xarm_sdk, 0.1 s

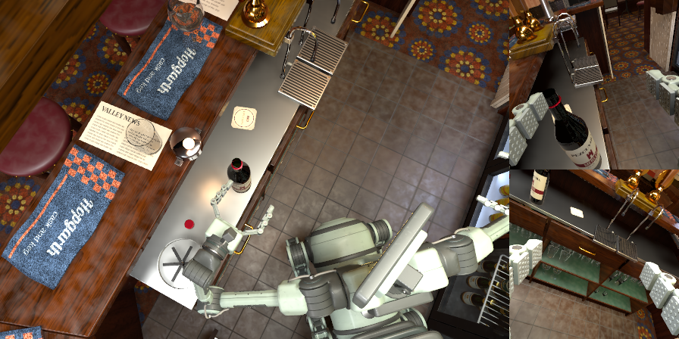R 266 -302 341, 68 67 -30, 73 -63 27, 116. L 388 320 333, 66 -72 -22, -74 -68 -2, 116. Camera 224 349 1273, 23 -6 -97, -27 -96 -1
right.set_servo_cartesian([266.3, -302.2, 340.7, 137.4, -66.2, 89.4])
right.set_gripper_position(850)
left.set_servo_cartesian([387.7, 319.9, 332.8, -173.8, -77.4, -53.5])
left.set_gripper_position(850)

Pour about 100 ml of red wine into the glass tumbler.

right.set_servo_cartesian([266.6, -301.2, 354.7, 137.4, -66.2, 89.3])
left.set_servo_cartesian([387.7, 319.9, 346.8, -174.1, -77.3, -53.3])
